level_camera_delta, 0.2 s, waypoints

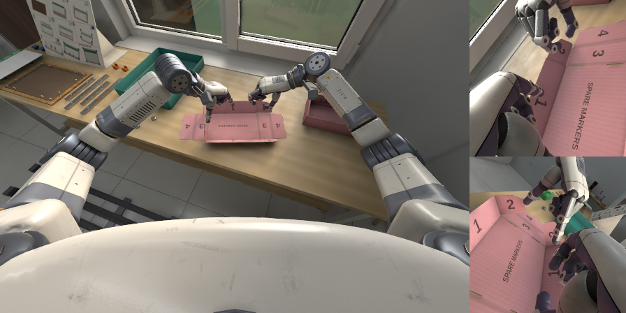R 89 438 471, -35 94 1, -94 -35 2, 17, tips 17 24 106, 17 69 107, 6 43 74, -10 40 66, -21 39 60. L -53 430 439, 6 100 3, -74 7 -67, 72, tips 15 12 123, 15 -106 124, 6 -43 75, -10 -40 66, -22 -39 59. Base. Head 0 60. Camera 516, 0 87 50, 100 0 0

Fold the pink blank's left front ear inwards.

R512496521500500512501t500500500i500500500m500500501r500500500l500500500 L501506501497491505499t500500500i500500500m500500500r500500501l500500501
